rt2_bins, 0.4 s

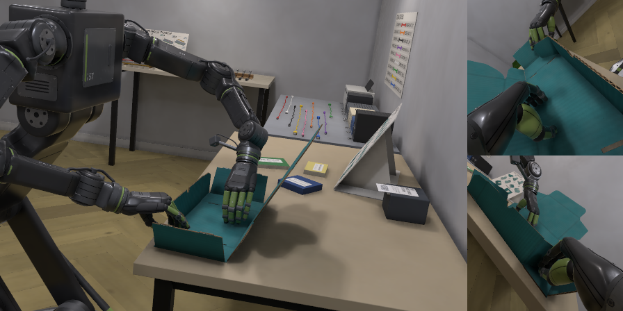R 385 -169 786, 47 25 -84, 72 44 53, 0, tips 15 41 123, 21 51 126, 5 49 125, -12 51 122, -28 86 109. L 480 34 778, 3 -1 -100, 0 100 -1, 55, tips 15 -11 125, 21 -81 126, 4 -82 125, -12 -83 122, -28 -85 110. Base. Camera 764 -1269 1293, -22 94 -26, 96 25 11

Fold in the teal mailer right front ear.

0 142 137 131 106 169 156 255 128 128 128 128 128 128 128 128 128 128 128 128 128 127 128 128 128 128 128 128 128 148 128 128 128 128 128 128 128 128 128 128 128 128 128 128 128 128 128 128
